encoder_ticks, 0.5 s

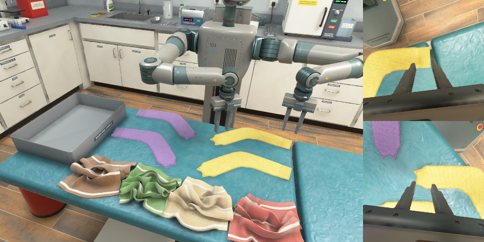R joints 86 6 -87 105 86 -94 63, 486 87 81, 0 0 -100, -58 81 0, 44. L joints 112 78 -115 137 90 -85 48, 393 392 90, 0 1 -100, 16 99 1, 44. Torso joints 566. Base. Camera 1402 169 724, -79 -24 -56, -31 95 3
3026,2116,1057,3238,3031,984,2763,44,3325,2941,739,3607,3073,1083,2595,44,566,0,0,2048

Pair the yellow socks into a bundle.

2980,2107,1009,3246,2975,1021,2705,44,3246,2905,674,3617,2961,1176,2632,44,565,0,0,2048
